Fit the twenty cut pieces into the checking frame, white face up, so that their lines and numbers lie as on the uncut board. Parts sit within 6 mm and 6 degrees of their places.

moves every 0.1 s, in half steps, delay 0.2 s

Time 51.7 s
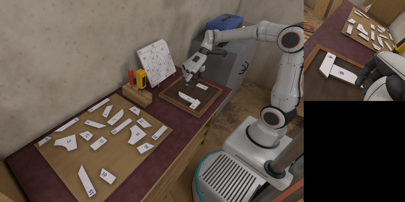C542 R566666472504600500419503442026t524534655i524599657m509562605r486557593l470555585e642568417

R423472422502530504500
R426476420502530504500
R426480420500530504500
R425486422500530504500
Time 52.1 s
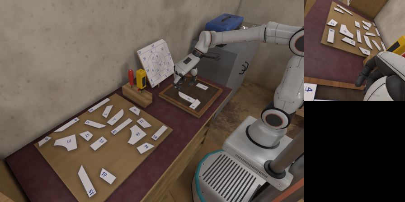C542 R548660455504600499408503462026t524533655i524599656m509562605r486557593l470555585e646566406

R421488424502528504500
R417492428502528504500
R415498432502528504500
R414504442502528504500
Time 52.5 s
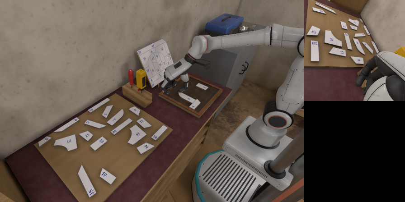C542 R531657438503600499402503482026t524533655i524599656m509562605r486557593l470555585e648565401

R412506447502528504500
R409512455502528504500
R405518461502528504500
R400524469502528504500
